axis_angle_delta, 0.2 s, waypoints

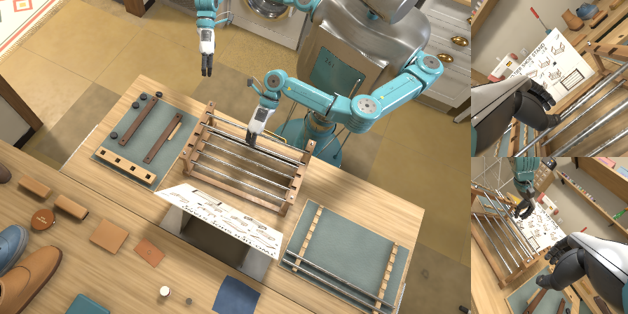R 488 -338 282, 23 19 -96, 73 61 29, 37, tips 15 21 125, 21 73 126, 4 73 126. L 557 -51 219, 8 5 -100, -93 -34 -9, 20, tips 15 -30 124, 21 -65 126, 5 -64 125. Base. Camera 1057 255 1271, -35 -26 -90, -68 73 5

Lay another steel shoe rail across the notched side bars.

right position: 0.0 0.0 0.0; gripper: 3.7; thumb: 0.0 0.0 0.0; index: 0.0 0.1 0.0
left position: 0.0 0.0 0.5; gripper: 2.0; thumb: 0.0 0.0 0.0; index: 0.0 0.1 0.0; middle: 0.0 0.0 0.0
base: 0.0 0.0 0.0
